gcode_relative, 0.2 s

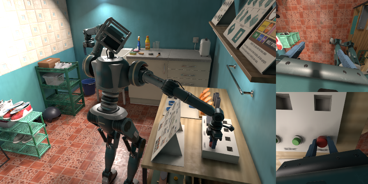R -59 -768 75, 1 1 -100, -89 -46 -1, 33. L 314 475 412, 0 0 -100, 0 -100 0, 110. Base. Camera -1070 -838 870, 79 45 -43, 49 -87 -3

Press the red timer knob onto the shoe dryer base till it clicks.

T1 G91 G1 X0.0 Y0.0 Z0.0 A0.0 B0.0 C0.0 S0.0
